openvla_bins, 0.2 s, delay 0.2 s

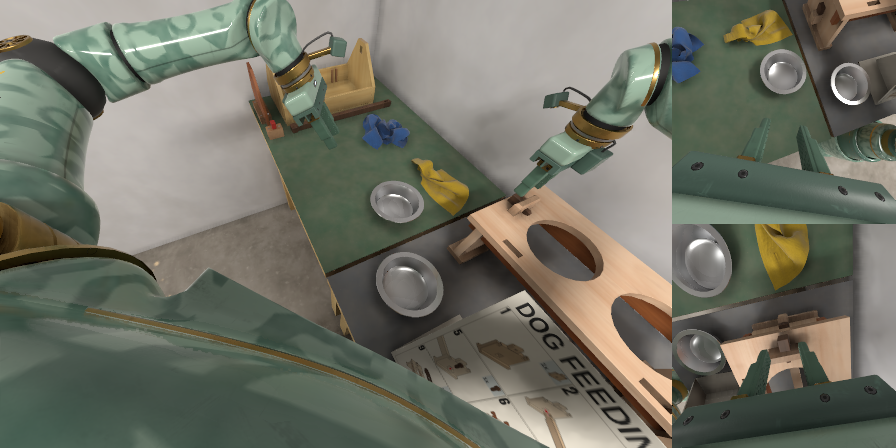R 406 -80 466, -1 53 85, 91 -36 23, 40. L -9 -192 489, 47 53 71, -10 83 -55, 38. Base. Camera 573, 0 -54 -84

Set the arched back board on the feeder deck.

128 127 126 128 128 128 92 128 128 128 128 128 128 88 128 128 128
